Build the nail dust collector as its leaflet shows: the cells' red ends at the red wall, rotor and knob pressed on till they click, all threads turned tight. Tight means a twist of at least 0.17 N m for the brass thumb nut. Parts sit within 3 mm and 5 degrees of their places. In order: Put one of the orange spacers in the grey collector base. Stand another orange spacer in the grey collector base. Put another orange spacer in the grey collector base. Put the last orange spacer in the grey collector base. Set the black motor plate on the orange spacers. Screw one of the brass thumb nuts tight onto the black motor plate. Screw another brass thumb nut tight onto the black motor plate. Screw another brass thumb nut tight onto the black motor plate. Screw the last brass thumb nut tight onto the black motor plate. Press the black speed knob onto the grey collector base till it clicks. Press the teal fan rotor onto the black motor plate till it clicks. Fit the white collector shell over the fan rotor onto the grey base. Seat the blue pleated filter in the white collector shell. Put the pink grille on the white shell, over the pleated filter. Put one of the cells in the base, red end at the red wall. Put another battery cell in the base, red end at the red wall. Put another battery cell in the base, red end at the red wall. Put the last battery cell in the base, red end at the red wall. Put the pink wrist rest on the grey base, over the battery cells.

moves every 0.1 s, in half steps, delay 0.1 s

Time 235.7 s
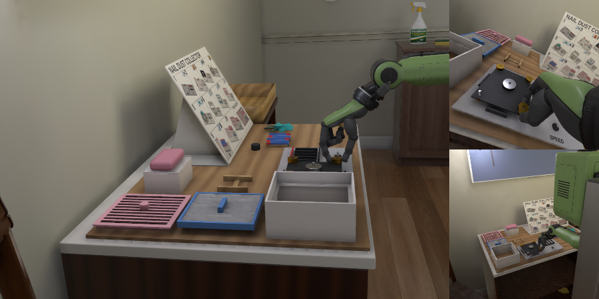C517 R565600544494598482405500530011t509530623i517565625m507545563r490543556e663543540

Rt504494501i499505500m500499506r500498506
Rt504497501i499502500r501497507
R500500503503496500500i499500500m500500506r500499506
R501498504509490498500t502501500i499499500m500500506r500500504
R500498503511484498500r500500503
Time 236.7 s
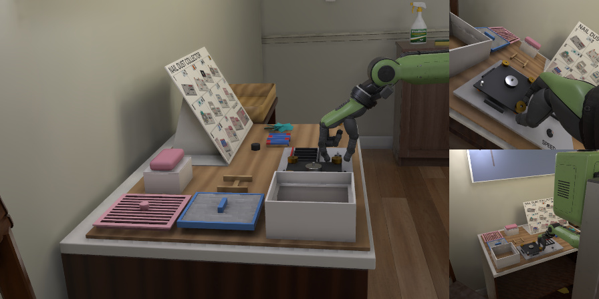C517 R565600545499600492401500515017t515524624i515569625m507544574r490540566e662543541

R500500497510484499500
hold
hold
hold
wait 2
R501480501t501497500i500503500
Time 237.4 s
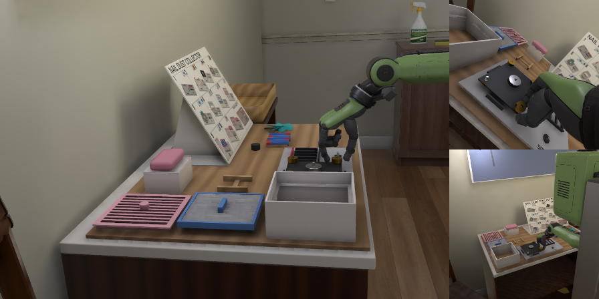C517 R565600545500600500400500503017t515524624i515569625m507544574r490540566e661543540

R501464507500502500500
R506466534499512499500
R513482563497524497500t500499500
R519494588497532497500
R519500600497536497500
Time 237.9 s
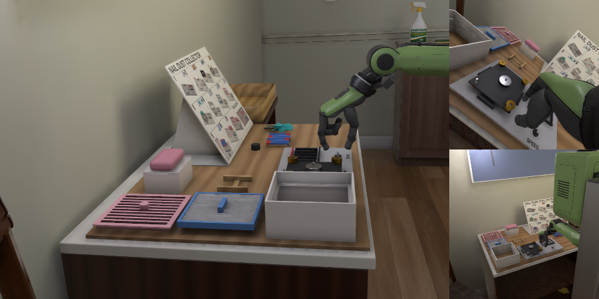C517 R566594552501600499401501512022t515522624i515572625m507544574r490540566e663543544

R520504608499536499500
R522506606501536499500
R523506608501534499500
R523506608501536499500
R524508609501536499500
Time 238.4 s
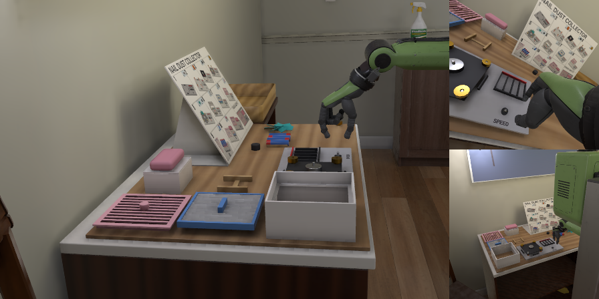C517 R571595576502600497409503540022t515521624i515572625m507544574r490540566e667541564

R523506608501536499500
R525506606503536497500
R525504606503536497500
R526504608503538500500
R527504607503538500500
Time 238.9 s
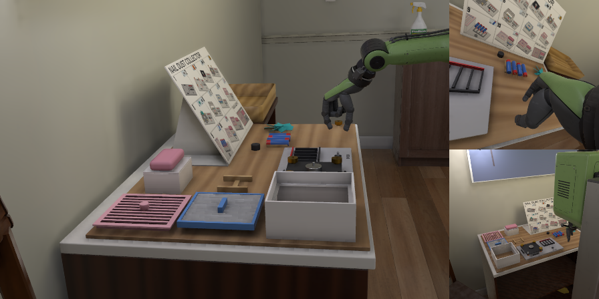C517 R578598606503600498429503570022t515521624i515572625m507544574r490540566e667535580

R529504605504538499500
R529502605504538499500
R529502602506536500500
R531502601506536500500
R531502595504536502500
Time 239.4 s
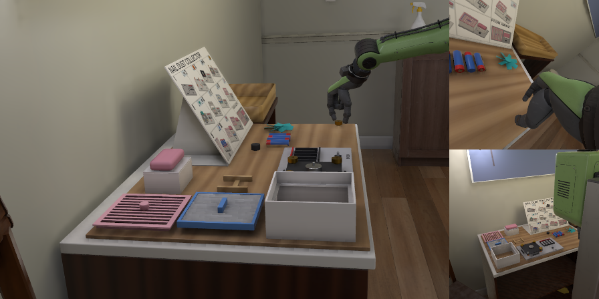C517 R585599633502600500457501590022t515521624i515572625m507544574r490540566e664529591

R530500588504534502500
R527500573503528500500
R522498558503522500500
R516498539503514500500
R511496525501508501500
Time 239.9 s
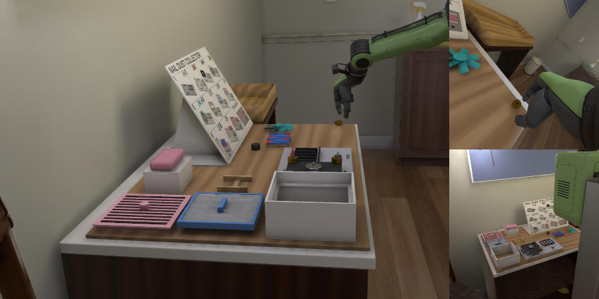C517 R592600654501600502484498599022t515521624i515572625m507544574r490540566e657525597

R508498512
R504498504500502500500
hold
hold
hold
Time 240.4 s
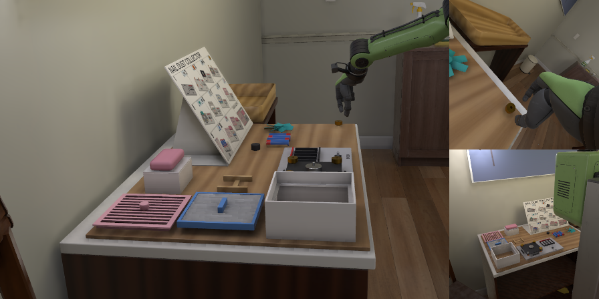C517 R594600658501600503488498599022t515521624i515572625m507544574r490540566e656524598

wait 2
R493506501500496500500
R484510500499492501500
R483514499499492501500
R487516501497492500500
R490518501
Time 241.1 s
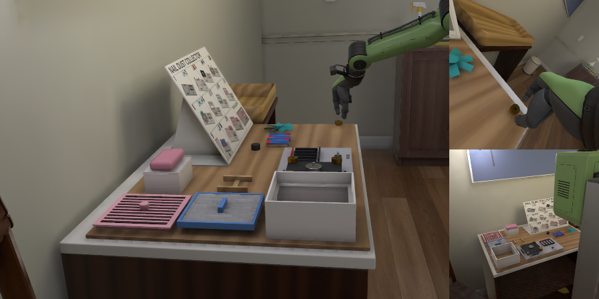C517 R591602658500600502484498599022t515521624i515572625m507544574r490540566e654524597

R493518501497496500500
R496514501499496501500
R500510500
R500510500500496500500
R500512500500494500500
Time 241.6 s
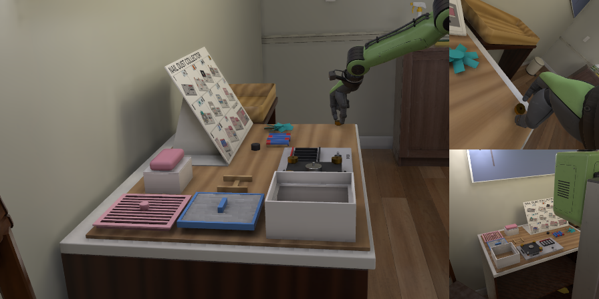C517 R590607658500600500480500598022t515521624i515572625m507544574r490540566e649524596

R500510500
hold
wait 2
Rt500505500i500495500
hold
Ri500495500
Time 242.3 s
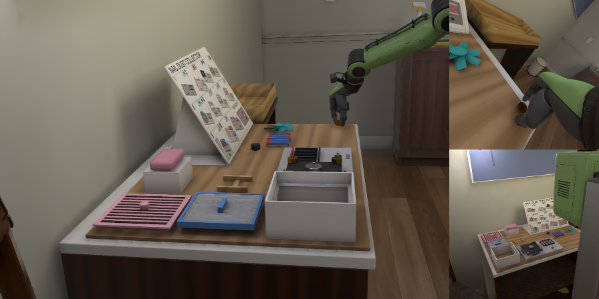C517 R590608658500600500478500597020t515522624i515571625m507544574r490540566e648524595

Rt500503500i500495500
Rt500503500i500495500
Rt499503500i500495500
Rt499500500i500498500
Rt500506499i501492498m500500499r500500499
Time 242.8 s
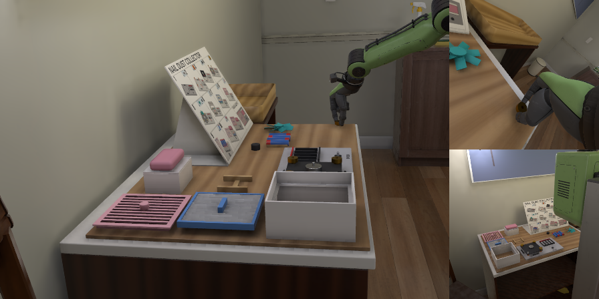C517 R590608658500600500478500597012t515527624i515565626m507544574r490540566e648524595

Rt501513496i502487495m500500497r500500497
Rt502517495i503484494
Rt502517495m500500497r500500497
Rt502517495i502485495m500500497r500500497
Rt503517495m500500497
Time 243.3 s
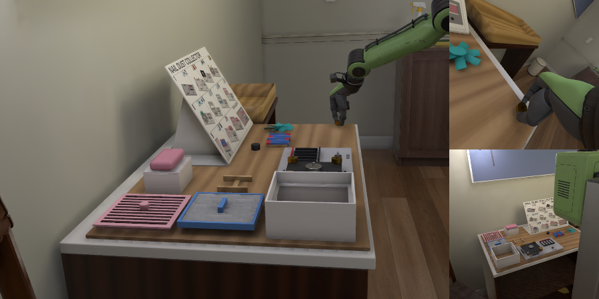C517 R590608658500600500478500597010t515528624i516562625m507544571r490540563e648524595

Rm500500497r500500497
hold
R499490499500504500500m500500497r500501497
R500474497500508500500
R495468486501502499500m500500497r500501498
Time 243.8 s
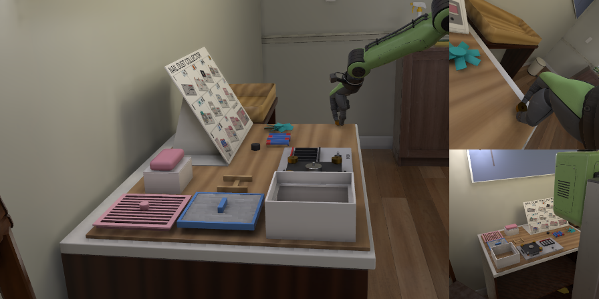C517 R589608658500600500479500598010t515529624i515562625m507544566r490540558e648524596

R486472459502490496500
R477480435499478496500
R470486417499472496500m500501499r500502499
R467490409496470496500
R468490403496470496500
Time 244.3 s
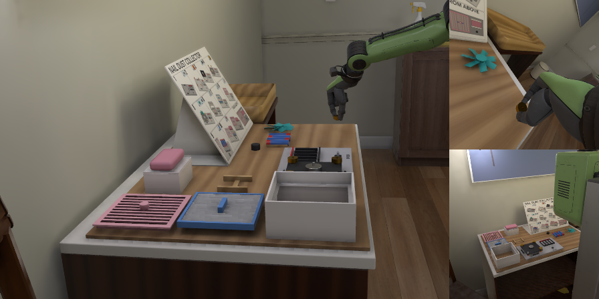C517 R586601646503600501468500595010t515529624i515562625m507545563r490542556e656527594

R471490403496470496500
R471490403495472497500
R472490405495472497500
R473490403495472497500
R475490408495472497500
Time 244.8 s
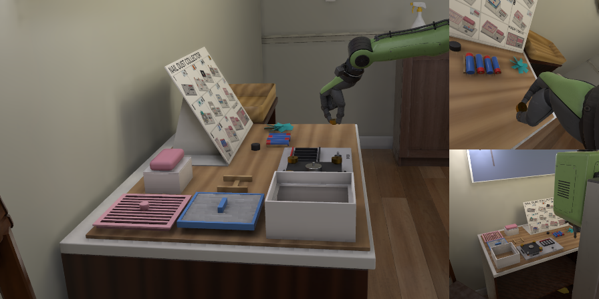C517 R578598622507600498444505583010t515529624i515562625m507545563r490543556e660532586

R477488414495474497500
R482490428496478498500
R485492441496484498500
R490496461497490500500
R494498481
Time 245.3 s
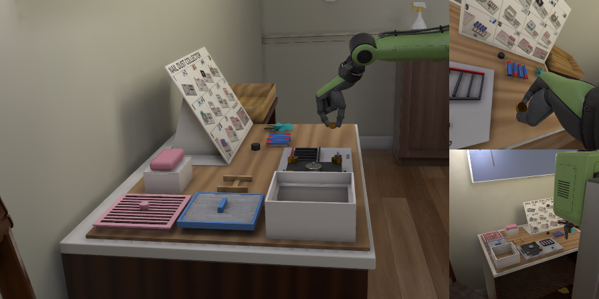C517 R573595602510599496428510568010t515529624i515562625m507545563r490543556e660537577

R499500496500498500500
hold
hold
B500500505
B500500518
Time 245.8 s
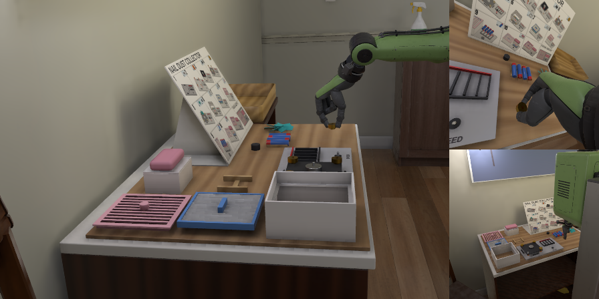C517 R573594599510599496426510567010t515529624i515562625m507545563r490543556e660537575

R499500498 B500500536
R497500497 B500500552
B500500561
B500500562
Rt504517495 B500500555
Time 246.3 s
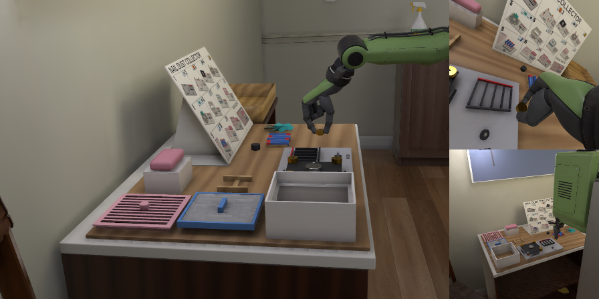C517 R560595584510599497418510556010t515529624i515562625m507545563r490543556e649537572

B500500541
B500500522
hold
R501500502t502515496i502488497
Rt501509498i501493499
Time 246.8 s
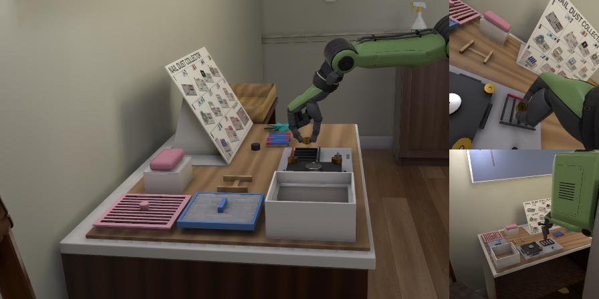C517 R550594568511599498411510545010t517529624i515562625m507545563r490543556e641537568

Rt501507499i501494499
Ri501492498
Rr500500501
Rt500507498m499500501
hold
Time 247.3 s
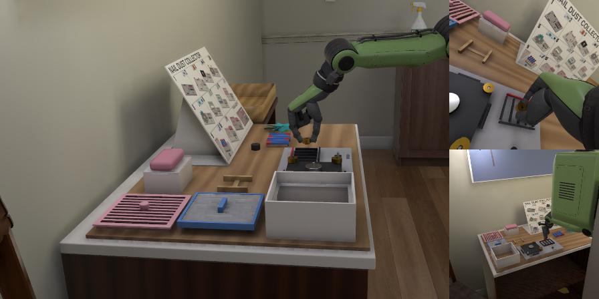C517 R550595569510599498411510545011t517529624i515564626m507545563r490543556e641537568

hold
R505498484500494500500
R510496466499486503500
R514494448499480503500
R518492437497476504500
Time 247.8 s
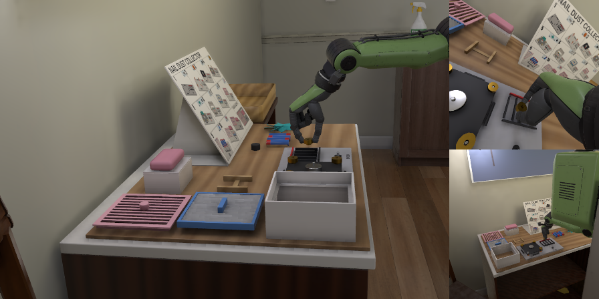C517 R551594566510600499409510541011t516529624i515564626m506545563r490543556e642538567

R521490425498470505500
R523490417498466505500
R523492412498466505500
R523494411498468505500
R519500412499468507500
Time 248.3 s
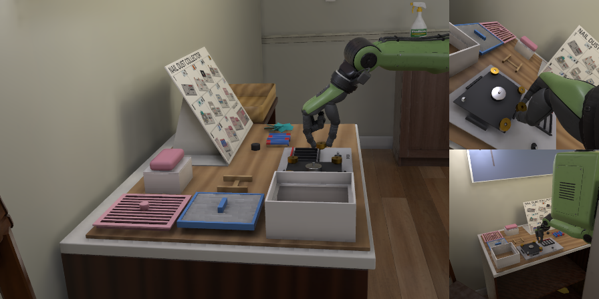C517 R557592546506600500401506515011t516529624i515564626m506545563r490543556e651541557

R515506417499470507500
R507512429500476504500
R503514443499480503500
R500512460499486503500
R500508473499492503500
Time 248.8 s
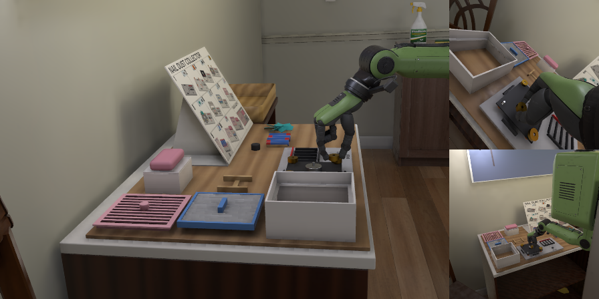C517 R559593529501600500400501492011t516529624i515564626m506545563r490543556e655543544

R499504485
R499500494500498500500
hold
hold
R500500500
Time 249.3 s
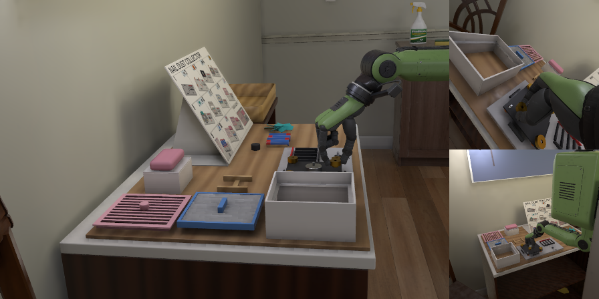C517 R559595524500600500401500486011t516529624i515564626m506545563r490543556e655543541

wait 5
R501500502
Rt499507498
R500500500
hold
hold
R500500496
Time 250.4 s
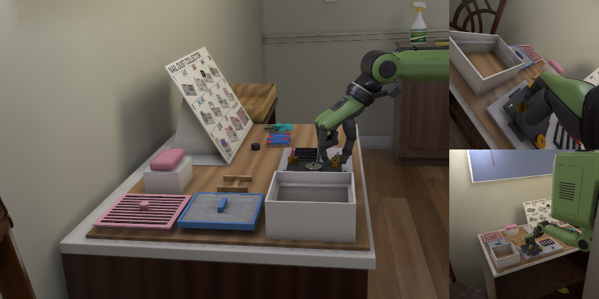C517 R559595524500600500401500486011t514529624i515564626m506545563r490543556e655543541

R500502491501498502500
R498502487501496502500t502507499
R500502487501496502500
R500502487
R501506488500498500500
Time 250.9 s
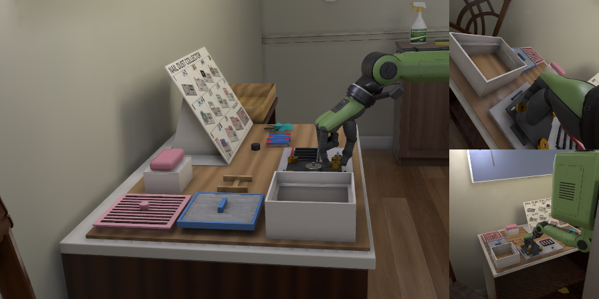C517 R559595521499600500401499483011t515529624i515563626m506545563r490543556e655543540

R499506489500498500500
R500506491501498502500
R499504494501498502500
R501506497
R501506497
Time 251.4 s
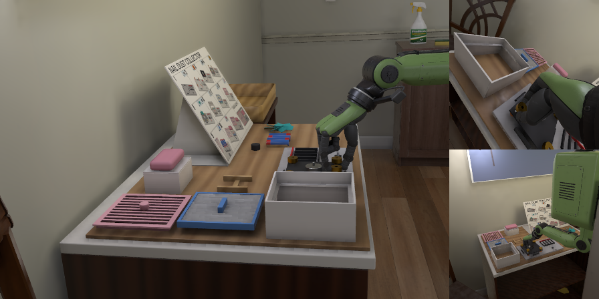C517 R559597519498600500402498481011t515529624i515563626m506545563r490543556e655543538

R502508499
R500510500
R500512500
R500510500
R500508500t501508498i501491498
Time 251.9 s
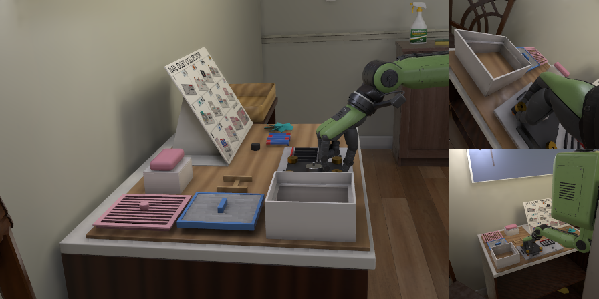C517 R559599519498600500402498481011t515529624i515563626m506545563r490543556e655543538

R500504500t501510498
Rt501511497i501489497
Rt501513496i502487496
Rt501515496i502486496m500500499r500500499
R500504500500500500500t502516495i503485495
Rt502518495i503483494
hold
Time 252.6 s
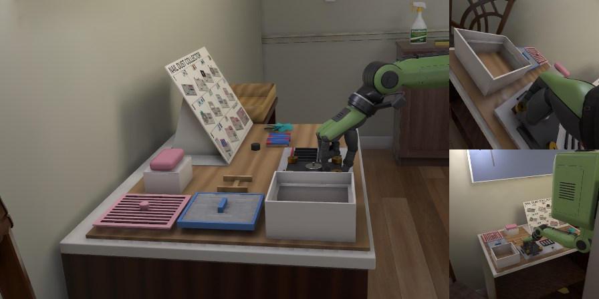C517 R559600519498600500402498481010t516529624i516562626m506545563r490543556e655543538

R500500500
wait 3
Ri502484495
Rt501508498i501492498
Rt500499500i501500500
Rt500498500i500501500
Rt500497500i500502500
Ri499502500
Rt500498500
Rt500501500i500503500m500500502r500499502
Rt500501500r500499505
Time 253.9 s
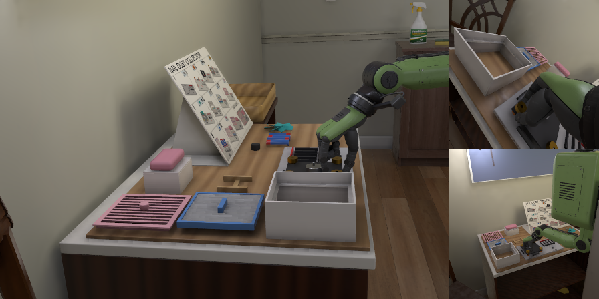C517 R559600519498600500402498481015t515525624i515565626m506545562r490543556e655543538

R493500486499498498500m500499507r500499505
R480500465498492496500m500497506r500499505
R468500462500492496500m500499507r500499505
R456500479r500499504
R455500504500504500500t500506499m500500502r500499502
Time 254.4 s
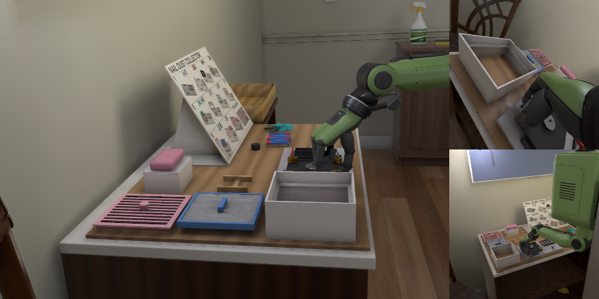C517 R555600514501600500403501477019t516521625i516568626m506543571r490541564e650543534

R464498531499510503500t498507499m500500501
R485498546501512502500t496506499
R512502547500512500500t495502500
R532500529t498499500m500501501
R543500505500500500500t500497500r500500501
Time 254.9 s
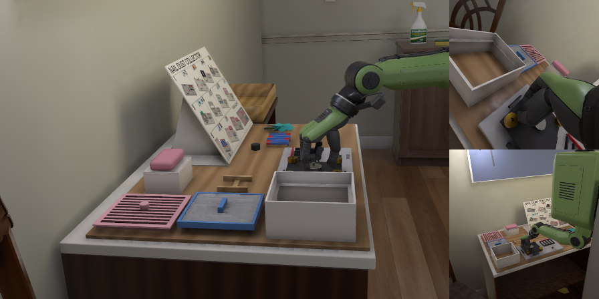C517 R551600522500600500401500486011t514530624i516568626m506543572r490540565e646542539

R537500480500492500500
R523502462500488500500t502496501
R500500455500488500500t506497501
R477500458500490500500t508501501
R458498478500496500500t507505500
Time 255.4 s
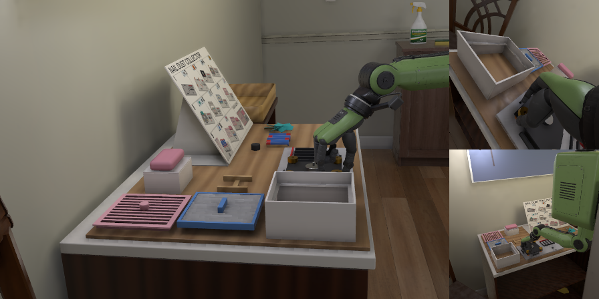C517 R557600515500600500402500478021t513520625i516568626m506544573r490540566e652543536

R451498504500504500500t503507499
R466500530500510500500t500506499
R488500544500514500500t498504499
R514500542500512500500t497501500
R534500528t497499500
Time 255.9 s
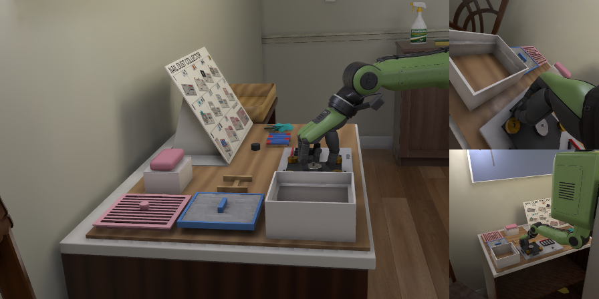C517 R549600520500600500401500485011t518530624i516568626m506544573r490540566e644542537

R540502505501500502500t497497501
R539504480500492500500t498494501
R525502461500488500500t501492502
R505502451500486500500t504493501
R479500457t508498501
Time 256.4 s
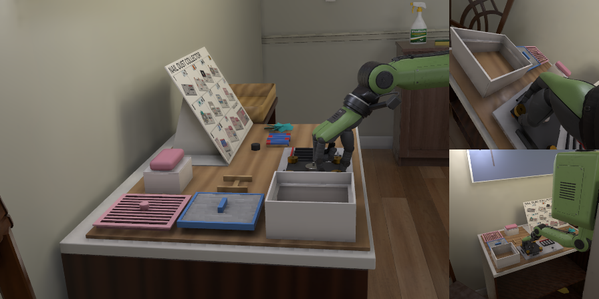C517 R558600518500600500402500480018t509523625i516568626m506544573r490540566e652543537

R457498477t507504500
R453498503500504500500t505507499
R461498530500510500500t501510499
R486500543500512500500t496509499
R511502544500510500500t493504499
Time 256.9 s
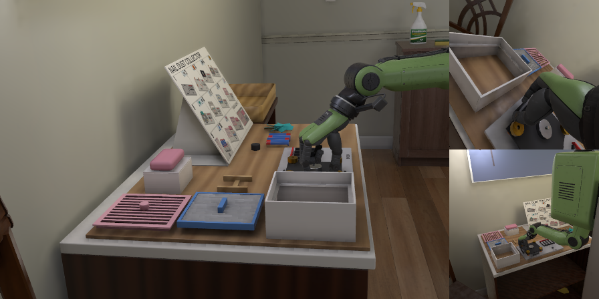C517 R549600517500600500402500482013t522528624i516568626m506544573r490540566e644542536

R531500527501506502500t495500500
R543500505501500502500t496497500
R539500480500494500500t498495501
R524502459500488500500t501494501
R501500453500486500500t504495501
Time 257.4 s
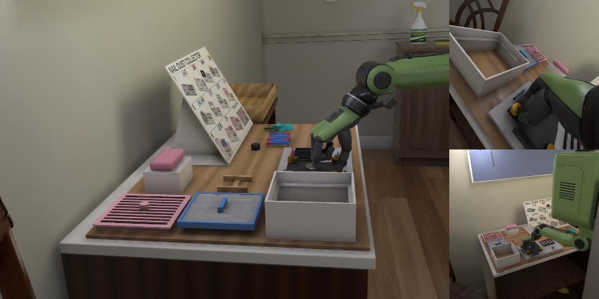C517 R557600520500600500401500483013t509528624i516568626m506544573r490540566e652543539

R476500456500490500500t507500501
R457498477t507504500
R450498503500504500500t504508499
R462498528500510500500t501510499
R482498545501512502500t496508499
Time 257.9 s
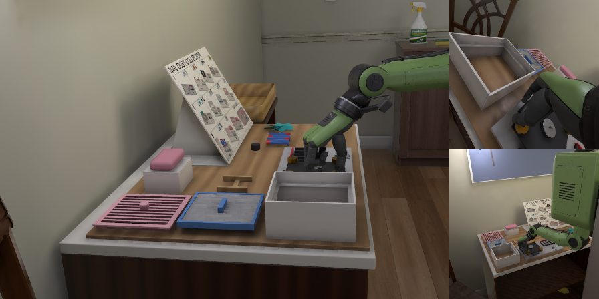C517 R551600515501600500402501480017t522524625i516568626m506544573r490540566e646542534

R511500544501510502500t494503499
R533500531500508500500t495500500
R542500504500500500500t496497500
R539500479500492500500t498496501
R525500474500492500500t501495501
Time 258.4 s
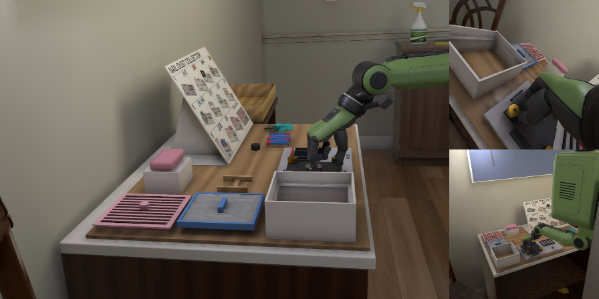C517 R556600522500600500401500485011t512530623i516568626m506544573r490540566e650543540

R510500484
Rt506499500
Rt504501500
Rt503501500
Rt503502500
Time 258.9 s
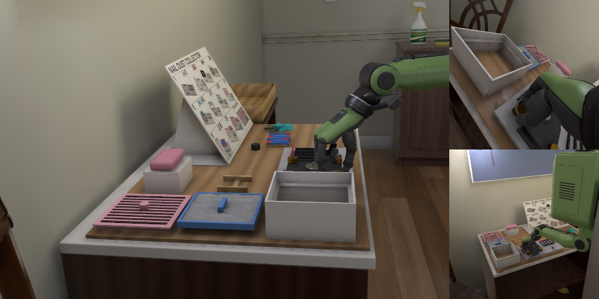C517 R558600519500600500402500482017t515524625i516568626m506544573r490540566e653543538

Rt502503500
hold
Rt501504499
R496500487500496500500
R489498465500490500500t501505499
R475498463501490502500
R461498479t501507499
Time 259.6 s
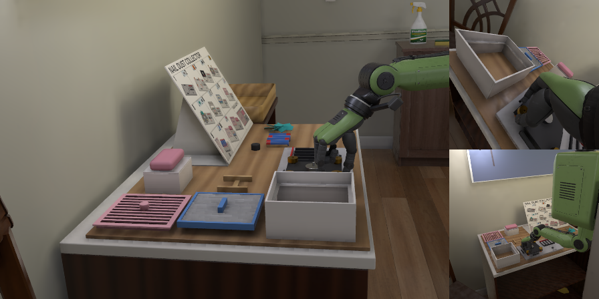C517 R558600516500600500402500479018t515523625i516568626m506544573r490540566e652543535

R459500507500504500500t499506499
R469500531500510500500t498503500
R490502543500512500500t499498500m500500501
R512500543500512500500
R533500526t499496501
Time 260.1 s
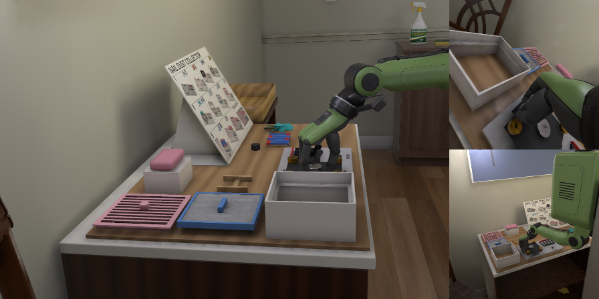C517 R549600519500600500402500482011t516530624i516568626m506544573r490540566e645542537

R543502505500500500500t499495501
R539502480500494500500t500494501
R527502460500488500500
R504500453500488500500t505496501
R477500458500490500500t507500501
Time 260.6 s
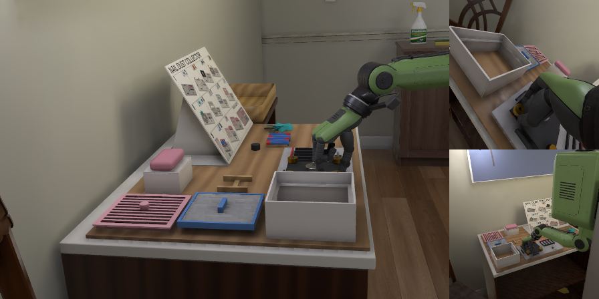C517 R558600519500600500402500481018t510523624i516568626m506544574r490540566e653543537

R459500480500496500500t504502500
R456500506500504500500t502505500
R470500530500510500500t500505499
R488500544500512500500t496504499
R512500543500510500500t494501500
